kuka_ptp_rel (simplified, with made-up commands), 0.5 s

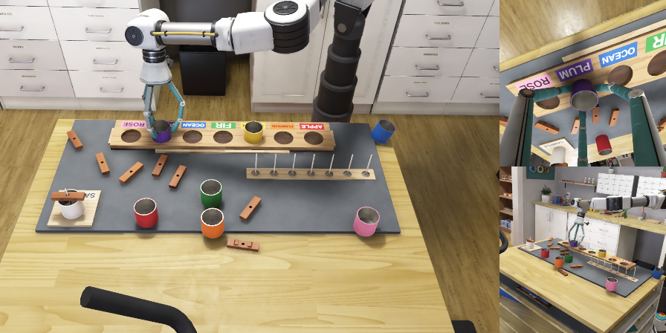R joints 67 78 120 79 -70 -86 -147, -219 -756 916, 17 -22 -96, 95 -21 22, 52, tips 0 -31 199, 29 17 200, -28 16 199. Torso joints 418. Base. Camera 533 -1451 1818, -37 58 -72, 82 57 3

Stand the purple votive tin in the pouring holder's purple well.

GRIP(67.1)
SET_thumb({thumb_x 0.0, thumb_y -11.6, thumb_z 0.6})
SET_index({index_x 11.2, index_y 6.5, index_z 1.1})
SET_middle({middle_x -11.7, middle_y 6.5, middle_z 1.0})
